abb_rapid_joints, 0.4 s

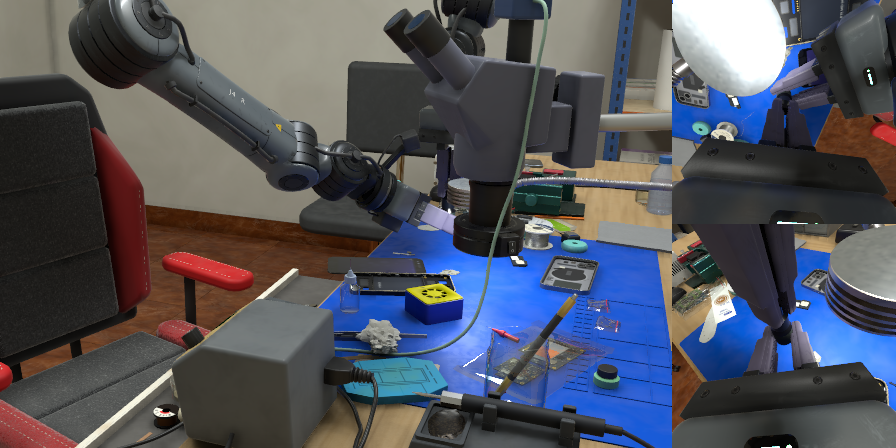R joints 33 18 -100 79 15 -8 -137, 381 135 824, 42 79 -45, 88 -47 0, 22. L joints 82 25 -125 102 -53 -15 -88, 382 140 876, 0 0 -100, -95 -31 0, 9. Torso joints 550. Base. Camera 946 -873 1160, -59 76 -29, 79 62 2
T_ROB_R: MoveAbsJ [32.8,18.2,-99.8,78.5,15.5,-8.3,-136.9], vmax, fine, tool0;
T_ROB_R: g_MoveTo 22.3;
T_ROB_L: MoveAbsJ [82.2,25.1,-125.2,102.3,-53.3,-14.7,-87.6], vmax, fine, tool0;
T_ROB_L: g_MoveTo 8.5;
Set_torso [549.9];
Set_base [0.0,0.0,0.0];

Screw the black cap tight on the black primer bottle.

T_ROB_R: MoveAbsJ [32.7,18.2,-99.9,78.6,15.6,-8.4,-137.0], vmax, fine, tool0;
T_ROB_R: g_MoveTo 37.3;
T_ROB_L: MoveAbsJ [82.2,25.1,-125.2,102.2,-53.3,-14.7,-87.6], vmax, fine, tool0;
T_ROB_L: g_MoveTo 0.1;
Set_base [-0.2,0.1,0.0];
